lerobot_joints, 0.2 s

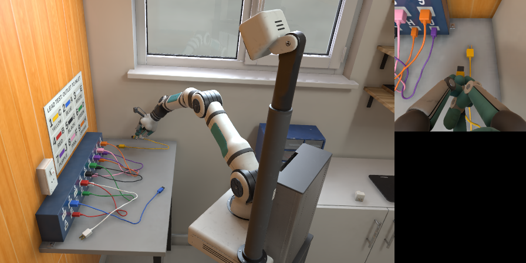R joints 23 55 62 -134 -50 -123, 823 -176 99, 51 38 -77, -14 -85 -51, 15, tips 0 24 108, -23 9 81, 8 11 144, 4 -8 128, -11 -8 144. Torso joints 672. Base. Camera -285 824 944, 51 -71 -48, -80 -60 5
{"j1.pos": 23.3, "j2.pos": 55.3, "j3.pos": 62.5, "j4.pos": -133.9, "j5.pos": -50.2, "j6.pos": -123.5, "grip.pos": 9, "thumb_x.pos": 0.0, "thumb_y.pos": 23.6, "thumb_z.pos": 108.2, "index_x.pos": -22.7, "index_y.pos": 9.1, "index_z.pos": 81.2, "middle_x.pos": 8.1, "middle_y.pos": 11.1, "middle_z.pos": 144.5, "ring_x.pos": 4.1, "ring_y.pos": -7.8, "ring_z.pos": 128.4, "little_x.pos": -11.1, "little_y.pos": -7.8, "little_z.pos": 144.0, "t1.pos": 672.1, "forward.pos": 0.0, "left.pos": 0.0, "turn_left.pos": 0.0}

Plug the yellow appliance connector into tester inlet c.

{"j1.pos": 24.7, "j2.pos": 50.6, "j3.pos": 69.3, "j4.pos": -133.7, "j5.pos": -56.1, "j6.pos": -134.2, "grip.pos": 11, "thumb_x.pos": 0.0, "thumb_y.pos": 28.3, "thumb_z.pos": 100.2, "index_x.pos": -19.5, "index_y.pos": 6.9, "index_z.pos": 93.6, "middle_x.pos": -7.3, "middle_y.pos": -3.9, "middle_z.pos": 130.4, "ring_x.pos": 8.2, "ring_y.pos": -11.6, "ring_z.pos": 122.5, "little_x.pos": 6.2, "little_y.pos": 4.4, "little_z.pos": 130.1, "t1.pos": 672.1, "forward.pos": -0.1, "left.pos": 0.0, "turn_left.pos": 0.0}
